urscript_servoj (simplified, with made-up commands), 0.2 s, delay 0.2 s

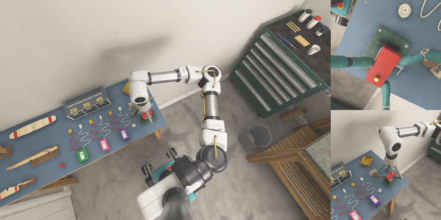R joints 95 41 -80 113 -88 99 -105, 450 -88 39, 0 0 -100, 100 -6 0, 46, tips 0 -29 168, 25 15 167, -25 15 167. Torso joints 254. Camera 135 -35 892, 31 -18 -93, -51 -86 0
servoj([1.6643, 0.7082, -1.3952, 1.9675, -1.5411, 1.7283, -1.8250])
rq_move(188)
set_thumb([0.000, -0.029, 0.168])
set_index([0.025, 0.015, 0.167])
set_middle([-0.025, 0.015, 0.167])
set_torso([0.254])

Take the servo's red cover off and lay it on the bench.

servoj([1.6597, 0.7106, -1.3966, 1.9678, -1.5443, 1.7248, -1.8189])
